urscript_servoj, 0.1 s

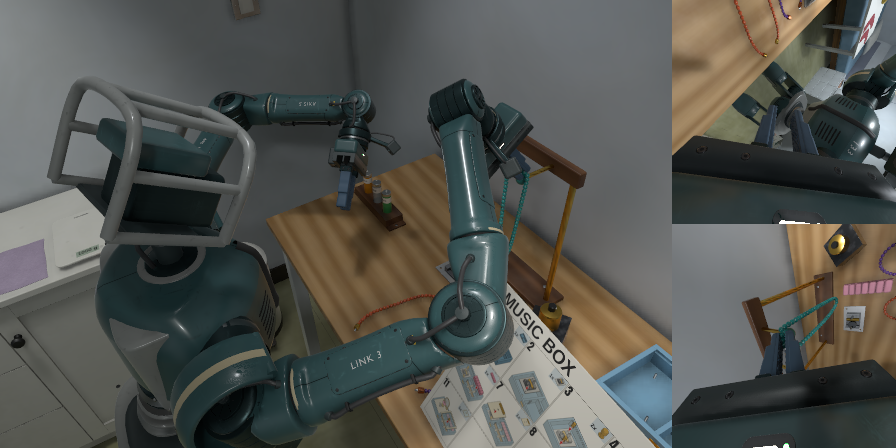R joints 113 23 -78 79 -106 92 -36, 592 -99 1165, 64 0 -77, -77 -1 -64, 6. L joints 105 51 -98 94 -30 93 2, 378 154 1018, -53 -56 -63, -43 -46 77, 21. Torso joints 303. Base. Camera 60 -622 1690, 27 71 -65, 89 -44 -11
servoj([1.9728, 0.4015, -1.3543, 1.3857, -1.8532, 1.6136, -0.6334]) # right
rq_move(240) # right
servoj([1.8336, 0.8894, -1.7100, 1.6347, -0.5177, 1.6199, 0.0343]) # left
rq_move(205) # left
set_torso([0.303])
set_base([0.000, 0.000, 0.0000])

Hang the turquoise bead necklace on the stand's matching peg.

servoj([1.9639, 0.3592, -1.3653, 1.2670, -1.8706, 1.5706, -0.7050]) # right
rq_move(255) # right
servoj([1.8286, 0.7524, -1.7090, 1.6338, -0.6403, 1.7029, -0.1033]) # left
